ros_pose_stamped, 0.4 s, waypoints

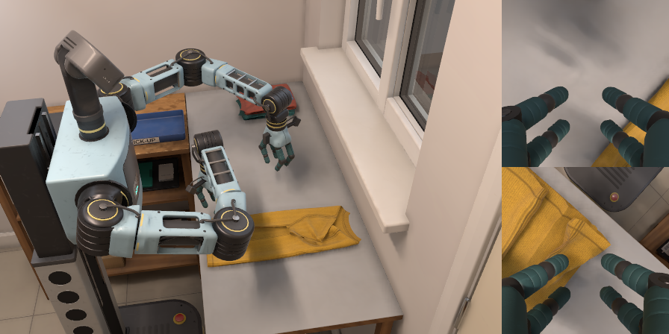R 315 71 86, 0 0 -100, -64 77 0, 29, tips 18 -23 131, 19 22 131, -19 23 131, -19 -23 131. L 522 204 111, 1 0 -100, 50 -86 0, 31, tips 19 23 131, 19 -24 131, -19 -24 131, -19 24 131. Base. Camera 303 -994 1119, 9 76 -65, 99 -14 -3
right_pose: {position: {x: 0.3154, y: 0.0712, z: 0.0859}, orientation: {x: -0.342, y: 0.940, z: -0.001, w: 0.000}}
right_gripper: {position: 0.0294}
right_thumb: {thumb_x: 0.0183, thumb_y: -0.0231, thumb_z: 0.1311}
right_index: {index_x: 0.0186, index_y: 0.0225, index_z: 0.1309}
right_middle: {middle_x: -0.0186, middle_y: 0.0225, middle_z: 0.1312}
right_ring: {ring_x: -0.0186, ring_y: -0.0232, ring_z: 0.1309}
left_pose: {position: {x: 0.5216, y: 0.2038, z: 0.1111}, orientation: {x: 0.965, y: 0.261, z: 0.003, w: 0.002}}
left_gripper: {position: 0.0306}
left_thumb: {thumb_x: 0.0186, thumb_y: 0.0232, thumb_z: 0.1310}
left_index: {index_x: 0.0186, index_y: -0.0236, index_z: 0.1310}
left_middle: {middle_x: -0.0186, middle_y: -0.0236, middle_z: 0.1310}
left_ring: {ring_x: -0.0186, ring_y: 0.0235, ring_z: 0.1308}
base: {forward: 0.0000, left: 0.0000, turn_left: 0.000}

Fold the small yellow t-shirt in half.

right_pose: {position: {x: 0.3075, y: -0.0088, z: 0.0822}, orientation: {x: -0.506, y: 0.863, z: -0.013, w: 0.013}}
right_gripper: {position: 0.0348}
right_thumb: {thumb_x: 0.0183, thumb_y: -0.0260, thumb_z: 0.1311}
right_index: {index_x: 0.0186, index_y: 0.0254, index_z: 0.1309}
right_middle: {middle_x: -0.0186, middle_y: 0.0255, middle_z: 0.1312}
right_ring: {ring_x: -0.0186, ring_y: -0.0252, ring_z: 0.1309}
left_pose: {position: {x: 0.4210, y: 0.1483, z: 0.1032}, orientation: {x: 0.881, y: 0.473, z: 0.017, w: 0.013}}
left_gripper: {position: 0.0348}
left_thumb: {thumb_x: 0.0186, thumb_y: 0.0252, thumb_z: 0.1310}
left_index: {index_x: 0.0186, index_y: -0.0256, index_z: 0.1310}
left_middle: {middle_x: -0.0186, middle_y: -0.0256, middle_z: 0.1310}
left_ring: {ring_x: -0.0186, ring_y: 0.0255, ring_z: 0.1308}
base: {forward: 0.0001, left: -0.0003, turn_left: 0.001}
